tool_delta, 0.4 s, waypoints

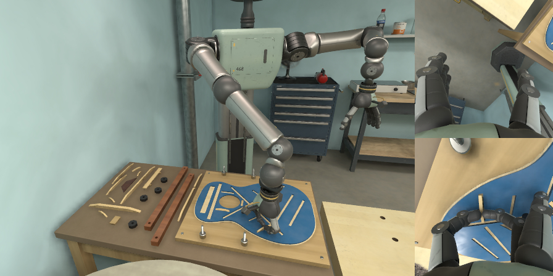R 179 637 651, -2 99 11, -47 -11 88, 0, tips 0 -13 129, 23 92 138, 0 5 130, -23 83 143. L 644 394 982, 0 100 1, -98 1 -17, 126, tips 0 76 145, 23 -74 147, 0 -74 147, -23 -74 147. Base. Camera 670, -1 41 91, 100 3 0

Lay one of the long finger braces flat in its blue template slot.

R500500502500498500501t500503499i500500500m500495497r500500500 L500500500 B500500500
